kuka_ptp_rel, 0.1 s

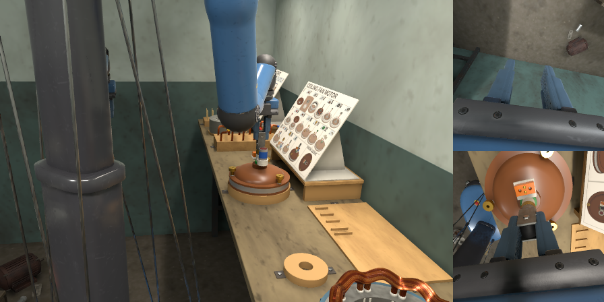R joints -15 13 99 0 -111 154, 508 -105 192, 1 0 -100, 65 -76 1, 24. L joints 44 -7 126 1 -103 -1, 346 457 219, 19 18 -97, -67 74 0, 40. Torso joints 845. Base. Camera -521 -591 515, 81 49 -32, 52 -85 2

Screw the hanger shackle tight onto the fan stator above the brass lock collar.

R: PTP_REL {A1 -0.13, A2 0.10, A3 0.71, A4 -0.06, A5 -0.91, A6 0.13}
R: GRIP(0.5)
L: PTP_REL {A1 0.26, A2 -0.15, A3 0.17, A4 0.14, A5 0.03, A6 -0.20}
